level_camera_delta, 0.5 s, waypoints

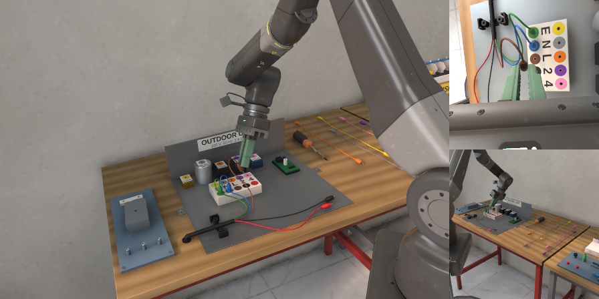R 8 447 786, -31 87 -39, -35 28 89, 11. Base. Camera 1333, -4 46 89, 100 10 0

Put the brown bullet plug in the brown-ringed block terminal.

R494538498514507550489
